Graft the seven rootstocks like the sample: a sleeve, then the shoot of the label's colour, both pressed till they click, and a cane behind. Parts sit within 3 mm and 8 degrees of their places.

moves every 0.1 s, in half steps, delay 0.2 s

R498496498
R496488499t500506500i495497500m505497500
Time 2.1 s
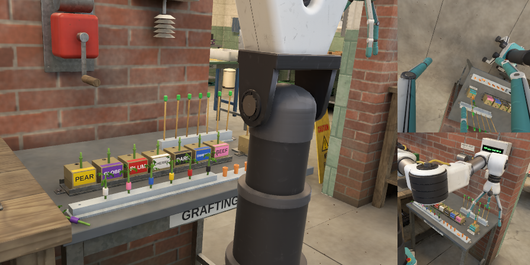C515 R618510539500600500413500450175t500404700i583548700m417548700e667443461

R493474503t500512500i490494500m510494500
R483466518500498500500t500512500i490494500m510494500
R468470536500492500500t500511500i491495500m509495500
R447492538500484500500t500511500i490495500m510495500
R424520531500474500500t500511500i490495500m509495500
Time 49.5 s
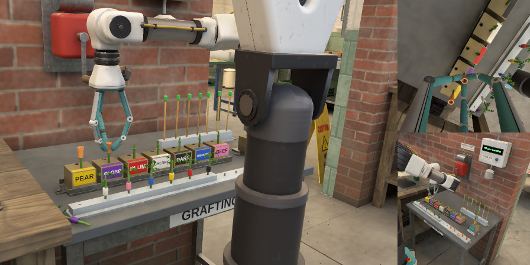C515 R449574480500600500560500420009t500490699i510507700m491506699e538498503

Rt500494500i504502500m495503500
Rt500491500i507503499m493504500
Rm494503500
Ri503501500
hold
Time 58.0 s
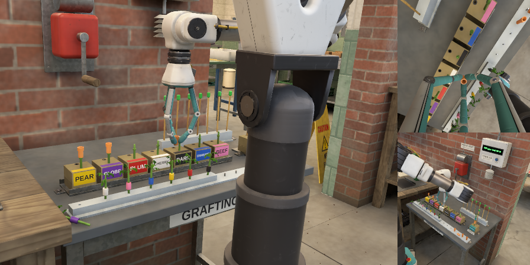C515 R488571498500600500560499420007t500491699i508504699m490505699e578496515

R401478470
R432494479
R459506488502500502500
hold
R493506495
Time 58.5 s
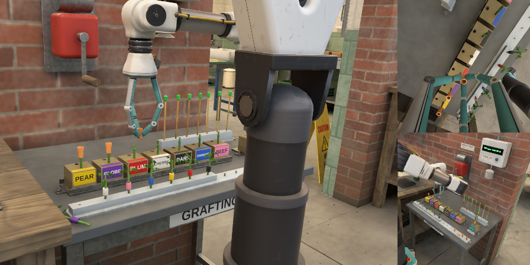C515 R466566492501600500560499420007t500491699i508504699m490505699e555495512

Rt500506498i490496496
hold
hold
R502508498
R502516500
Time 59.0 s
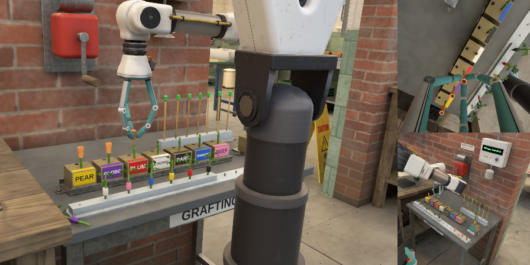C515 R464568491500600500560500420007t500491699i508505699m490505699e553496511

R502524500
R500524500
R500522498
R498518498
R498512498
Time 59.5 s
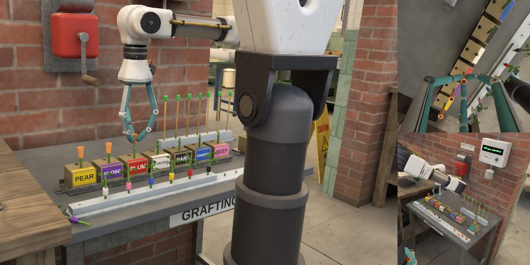C515 R464571491500600500560500420007t500491699i508505699m490505699e554497511

hold
hold
hold
Rt500505499i492497498m507495497
Rt500502499i497499499m503498499
Rt500499500i501500500m499500500
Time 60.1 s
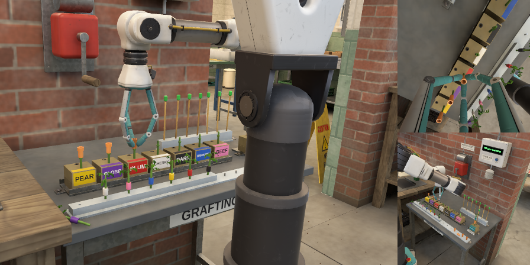C515 R464574491500600500560500420007t500491699i508505699m490505699e554498510

Rt500499500i501500500m499501500
Rt500498500i501501500m498501500
Rt500497500i502501500m498501500
Rt500494500i506504500m495503500
Rt500493500i508504500m494503500
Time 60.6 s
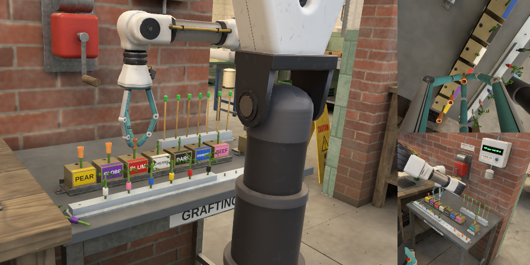C515 R464574491500600500560500420011t500489699i510506700m489507699e554498510

Rt500494500
hold
hold
R500498498
R500494498
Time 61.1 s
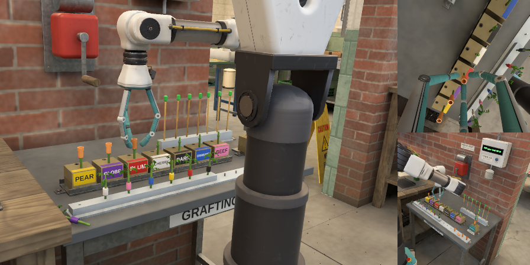C515 R464574491500600500560500420028t500480699i518510700m482510700e554498510

R500484498
R501472496
R503464492
R506462487
R512470476
R517480470
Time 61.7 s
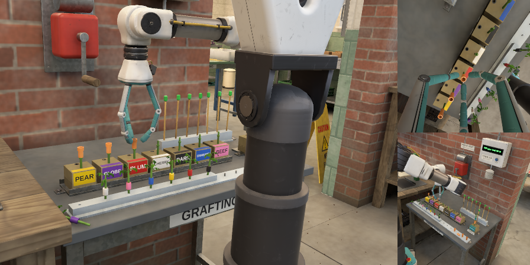C515 R464570491500600500560501420028t500480699i518510700m482510700e554497511

R516494472
R511504481
R504514488
R501522496
R500540500
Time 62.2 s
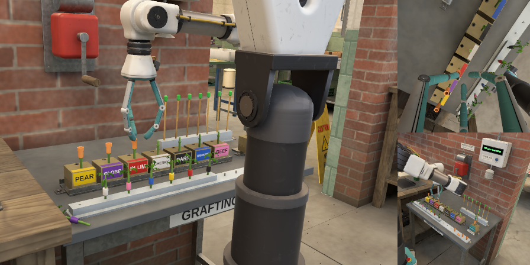C515 R467567487499600500560501420028t500480699i518510700m482510700e555497511

R500554502
R502550502t500498501
R504546499t500495503
Rt500491505
R507540493495500493500t500488507
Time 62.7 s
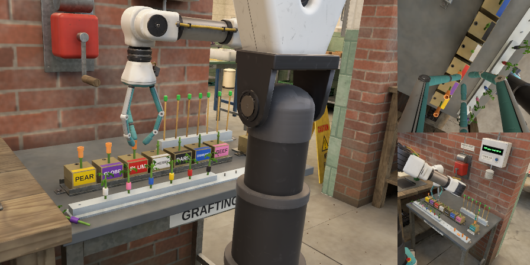C515 R466571488498600502560503420023t500487695i518510700m482510700e556498510

Rt500486507
Rt500484508
Rt500483508
R507538493
R507524493t500483507
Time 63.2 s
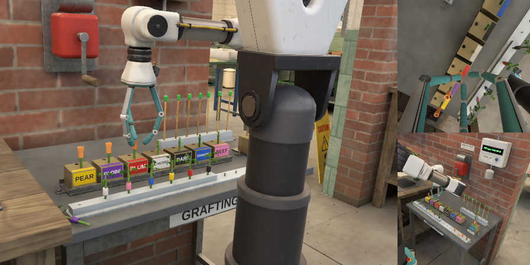C515 R466571488497600502560503420023t500488696i518510700m482510700e555498510

R507506493t500483507
R507488495t500483506
R510472500t500484505
R527468510
R553470522t500489502
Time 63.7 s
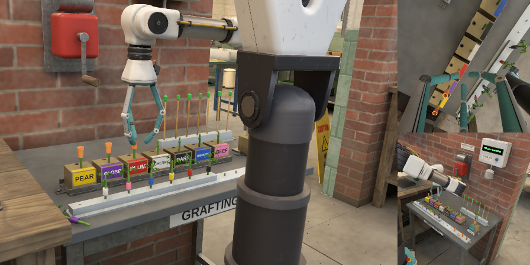C515 R467570487499600501560501420027t500481700i518510700m482510700e555498511

R588488532t500499500
R614506538t500508498
R629518542t500510497
R635526545
R637528546
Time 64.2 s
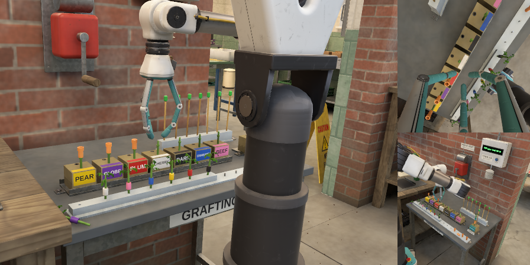C515 R480567493500600500560500420031t500475701i518510700m482510700e567496514

R637530546
R636528548
R637528546
R637528546
R636528548
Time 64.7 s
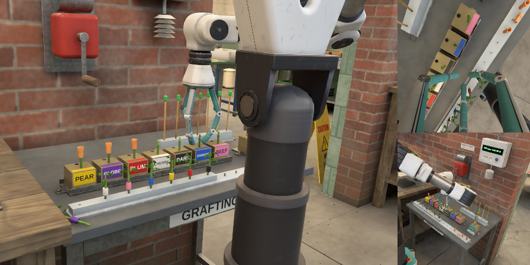C515 R507573502500600500560500420029t500479700i518510700m482510700e594493514

R636528548
R634528547
R631528545
R621528541
R600528534
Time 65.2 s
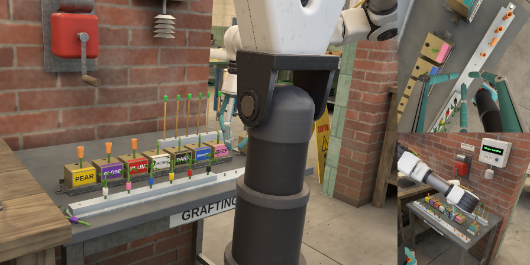C515 R533579512500600500560500420029t500479700i518510700m482510700e620486508

R577528526
R546530515
R523530506
R508522499
hold
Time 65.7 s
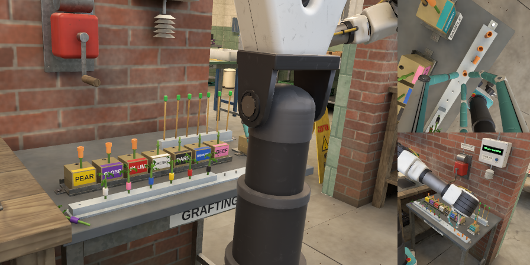C515 R550585518500600500560500420029t500479700i518510700m482510700e634480501

hold
hold
hold
R498512498t500506500i495497500m505498500
R498526498
R498536498t500506500i495497500m504498500
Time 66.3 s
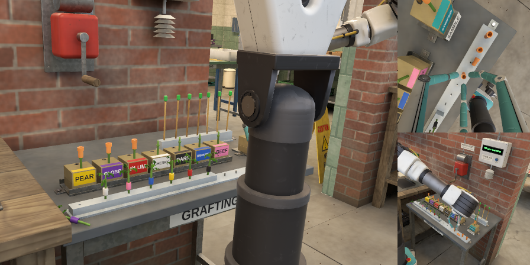C515 R551587518500600500560500420029t500479700i518510700m482510700e634481501

R500534498t500506500i495497500m504497500
Rt500506500i495497500m504497500
R500510498t500506500i495497500m504497500
Rt500500499i500500499m505498500
Rt500503499i497498499m502499499
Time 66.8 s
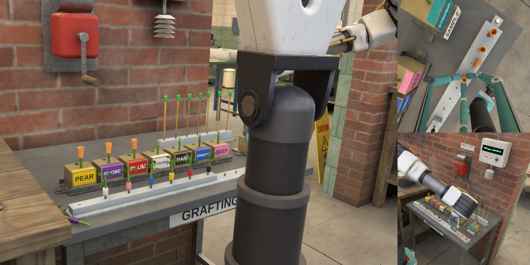C515 R551593518500600500560500420012t500488700i511506700m489506700e632483501

Rt500507497i491495496m507497497
R500496498t500510497i488493496m509495496
R498484498
R496468497i489494496
R479454493
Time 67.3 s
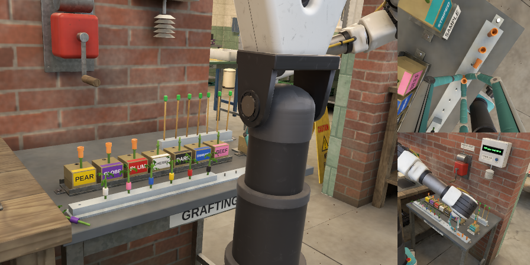C515 R551593518500600500560500420007t500490699i509505699m491505699e632484501

R457448487
R422446482
R396448476e434520536
R377452471e412526543
R369454469
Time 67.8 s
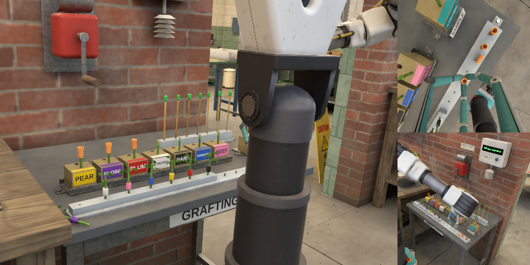C515 R546586517500600500560500420007t500491699i509505700m491505699e631483503

R365456467
R365456467
R365456467
R365458467
R365458467
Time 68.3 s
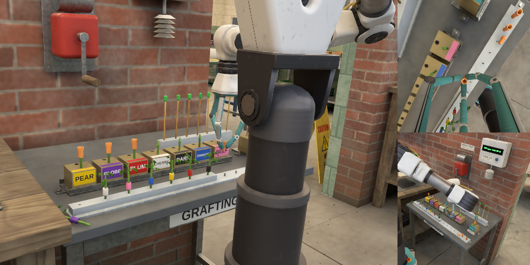C515 R521578512500600500560500420007t500491699i509505700m491505699e611489511

R365458467
R369458468
R375462468t500507498m510494496
R391470471
R411480476
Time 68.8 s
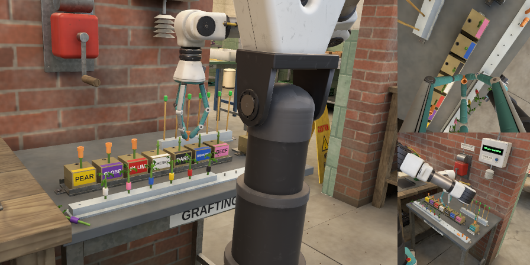C515 R495570506501600500560499420007t500491699i509505700m491505699e586493515

R440494483
R465506491
R485510494
hold
hold
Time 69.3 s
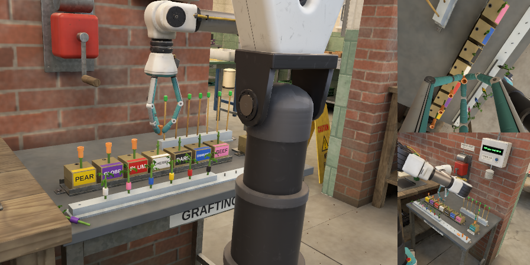C515 R479567502501600500560499420007t500491699i509505700m491505699e569493515

hold
hold
R500508500
R500516500
R500524500
R498524498
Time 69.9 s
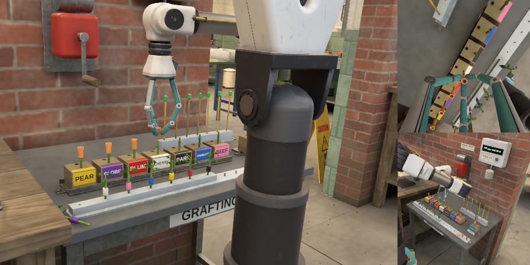C515 R478568502500600500560500420007t500491699i509505700m491505699e569494515

R498522498
R498518498
R498512498
hold
hold
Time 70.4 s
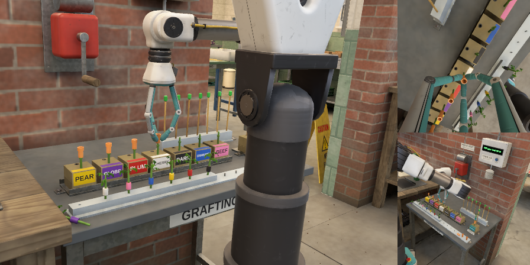C515 R478573502500600500560500420007t500491699i509505700m491505699e569496514

hold
Rt500506498i492495497m508496497
Rt500502499i497498499m503499499
Rt500499500i501500500m499500500
Rt500499500i501501500m499501500
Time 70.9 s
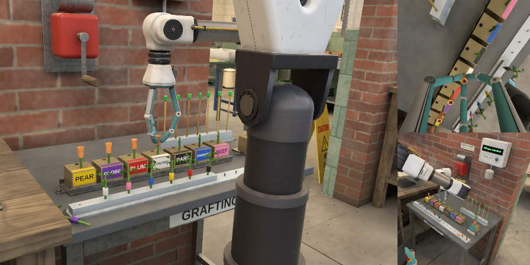C515 R478574502500600500560500420007t500491699i509505700m491505699e569496514

Rt500498500i501501500m498501500
Rt500498500i502501500m498501500
Rt500494500i505503500m495503500
Rt500492500i507504500m494504500
Rt500493500
R500498498
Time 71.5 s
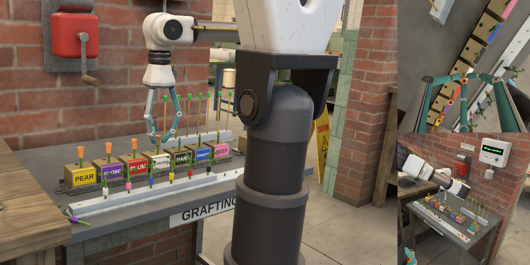C515 R478574502500600500560500420015t500486700i512507700m487507699e569496514

hold
hold
R500494498
R498484498
R501472496
R503464492
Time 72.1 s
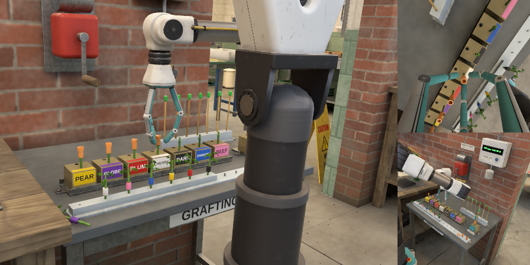C515 R478574502500600500560500420028t500480700i518510700m483510699e569496514

R508462487
R514468478
R517478470
R514492472
R511504481
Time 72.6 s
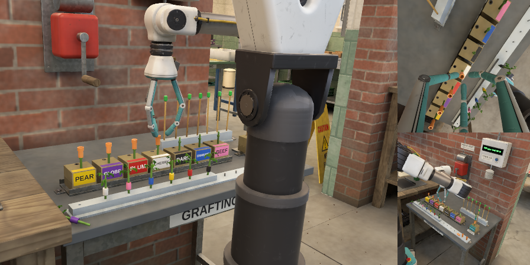C515 R480568500500600500560500420028t500480700i518510700m483510699e570494515

R505514491
R503522496
R500540500
R500554502
R502552502
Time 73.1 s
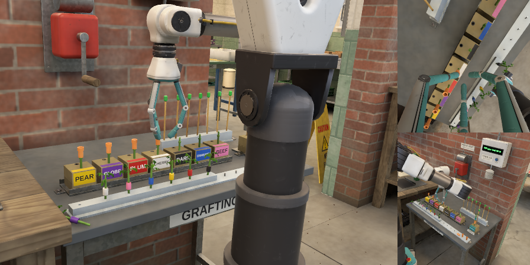C515 R481569498500600500560500420028t500480699i518510700m483510699e571495514

Rt500495503
Rt500490505
Rt500487506
Rt500485507
Rt500483508
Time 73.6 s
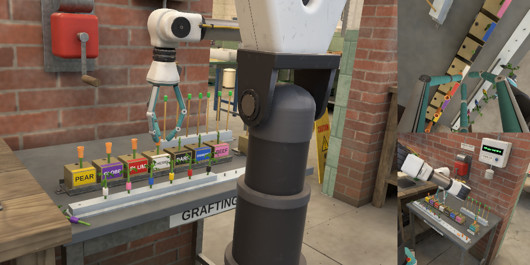C515 R480571499498600502560503420022t500489695i518510700m483510699e571496514

R509538491t500482508
R509522491t500482508
R509504493t500482508
R509486495t500483507
R510472502t500484505
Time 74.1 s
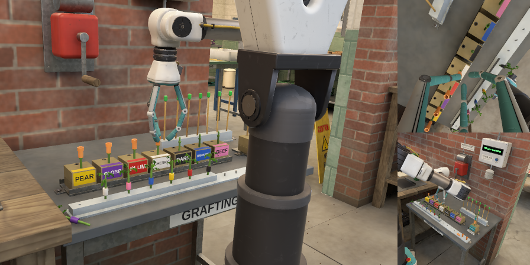C515 R481571499498600502560503420023t500487696i518510700m483510699e572496514

R530470513
R557472525t500489502
R592490533t500501499
R617506539t500509497
R633518545t500510497
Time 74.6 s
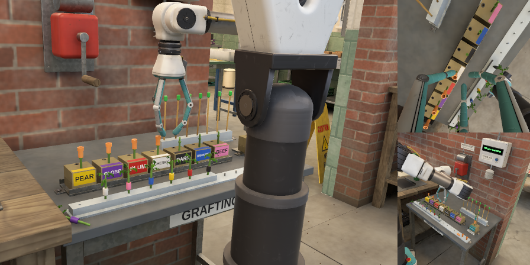C515 R486567500500600500560500420035t500469703i518510700m483510699e575494515

R638524548
R638528548
R638528548
R638528548
R638528550
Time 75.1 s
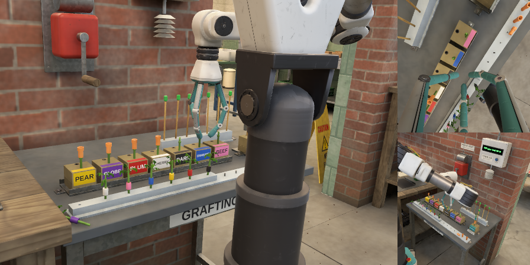C515 R512571510500600500560500420028t500479700i518510700m483510699e600490514

R638528548
R640528548
R640528548
R640528550
R634528547
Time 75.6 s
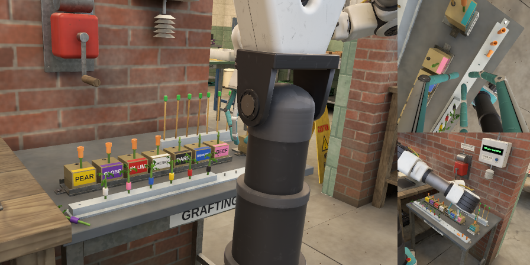C515 R539577520500600500560500420028t500479700i518510700m483510699e624483507

R625528544
R604528536
R579528526
R548528518
R525528508
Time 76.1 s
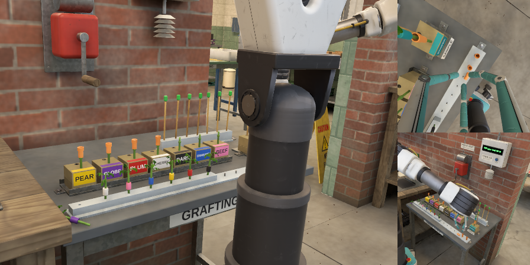C515 R563583529500600500560500420028t500479700i518510700m483510699e640474498

R508522501
hold
hold
hold
hold
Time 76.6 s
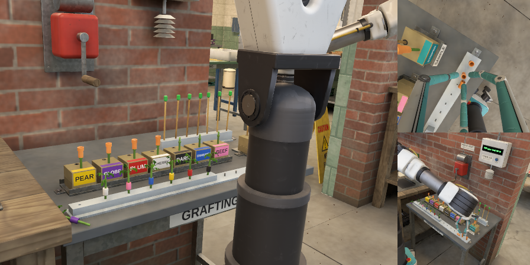C515 R568587531500600500560500420028t500479700i518510700m483510699e642474496

R500512498t500506500i495497500m504498500
R500526498e493504505
R501534496t500506500i495497500m504498500
R500532498t500506500i495497500m504497500
Rt500506500i495497500m504497500
R500510498t500506500i495497500m504497500
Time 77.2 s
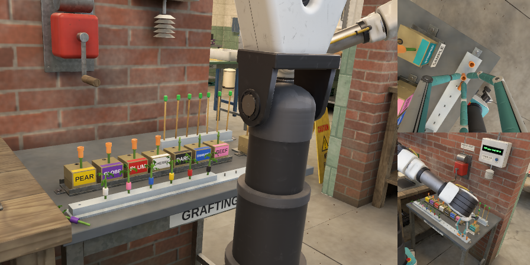C515 R568590530500600500560500420019t500485700i514508700m486508699e641475497

Rt500502499i498499499m501500500
Rt500505498i494497497m506497498
Rt500509496i489494495m511494495
R499496496t500512496i486492494m514492494
R499484496t500511496m513493495
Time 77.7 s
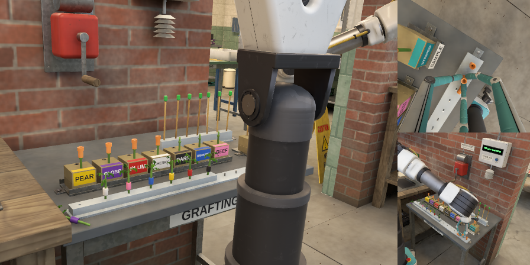C515 R568593531500600500560500420009t500490700i510505700m490506700e640476497

R495468495
R477454490t500509497i488493495m510494496
R453446487t500507498i490495497m508496497
R420446479m508495497
R393448473
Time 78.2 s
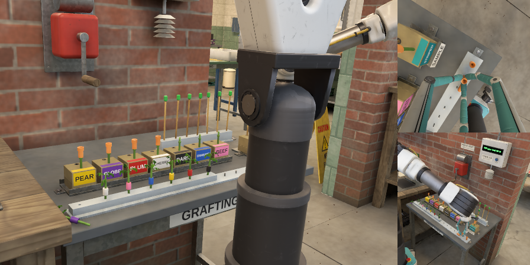C515 R567590530500600500560500420007t500491699i509505699m491505699e641475497

R373452468i490495496
R366454465
R362456464
R362456464
R362458464e400530545
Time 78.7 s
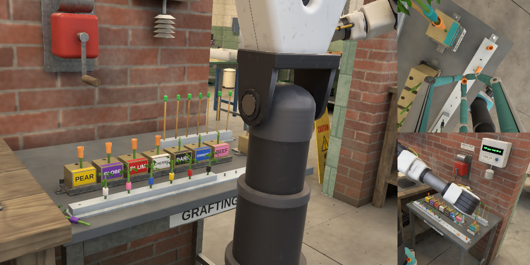C515 R548581526500600500560500420007t500491699i508505700m491505699e631479503

R362458464e394524544
R364458465
R364458465
R366458465
R372462466
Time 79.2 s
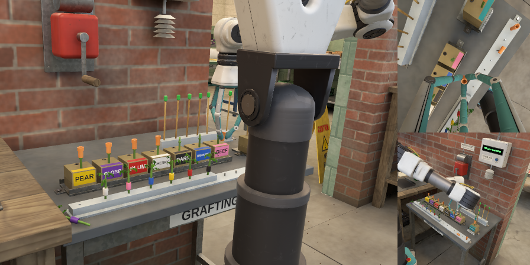C515 R521573519500600500560500420007t500491699i508505700m491505699e611486512

R388470468
R407480473
R436494482
R461506488
hold
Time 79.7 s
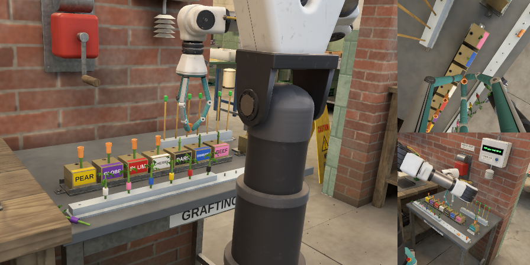C515 R498567514501600500560500420007t500491699i508505700m491505699e588489517

hold
Rt500506498i491494496m510495496
hold
hold
R500508500
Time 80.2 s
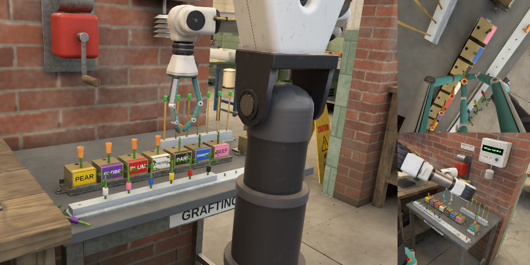C515 R493568512500600500560500420007t500491699i508505700m491505699e584490517

R500516500
R500524500
R498526500
R498524498
R498520498
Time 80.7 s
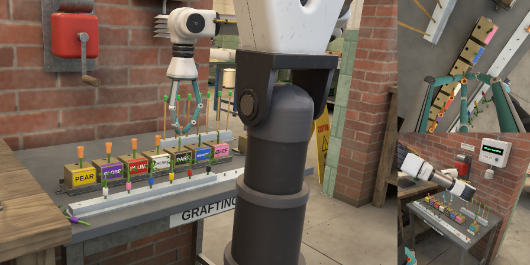C515 R493570513500600500560500420007t500491699i509504699m491506699e584491516

hold
hold
Ri490496496m509494496
hold
hold
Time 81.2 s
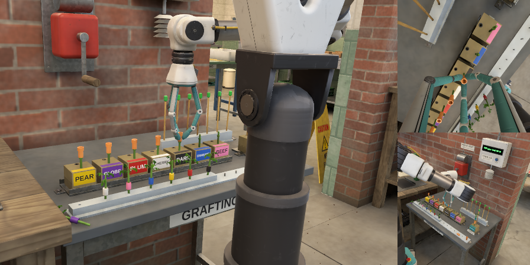C515 R493574513500600500560500420007t500491699i509504699m491506699e584493516

Rt500503499i495498498m505497498
Rt500499500i500499500m501500500
Ri501500500m499501500
Rt500499500i502500500m499501500
Rt500498500i502501500m498501500
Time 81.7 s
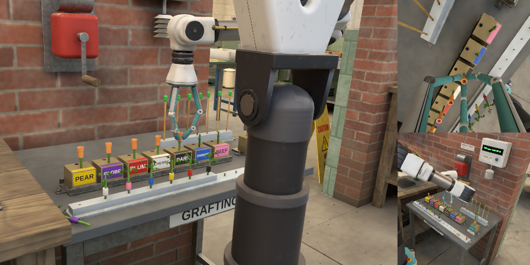C515 R493574513500600500560500420008t500490699i509505699m490506699e584493516

Rt500497500i502501500m498501500
Rt500491500i507505500m493504500
Rm494503500
hold
hold
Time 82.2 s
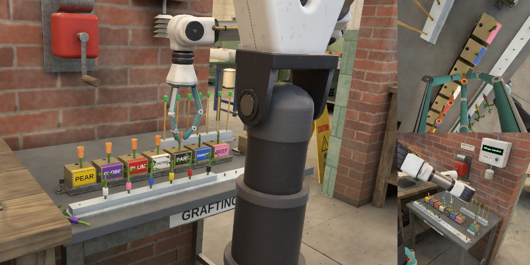C515 R493574513500600500560500420017t500485699i513507700m487508699e584493516

hold
R498496498
R498488498
R498478498
R501468494
R506462489
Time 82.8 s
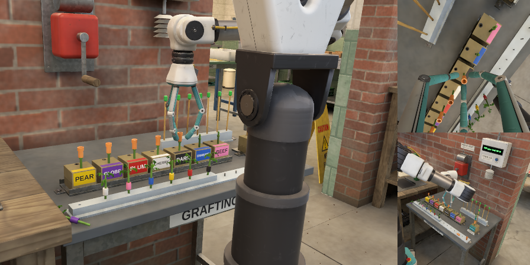C515 R493573513500600500560500420028t500480699i518510700m483510699e584493516

R511464481
R516474472
R519486471
R514498476
R508508485
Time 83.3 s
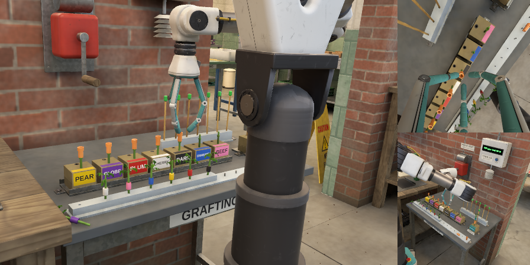C515 R494567510500600500560500420028t500480699i518510700m482510699e585491517

R501516492
R500532498
R500550502
R501554504
R504550501t500496502
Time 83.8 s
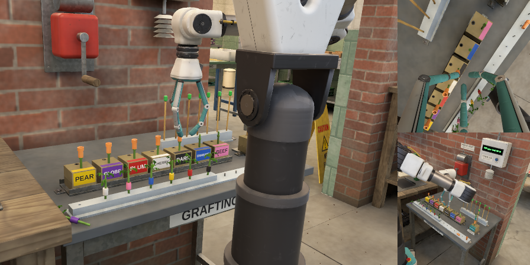C515 R496569508500600500560500420028t500480699i518510700m482510699e587492516

Rt500492504
Rt500489506
Rt500486507
Rt500484508
Rt500482509
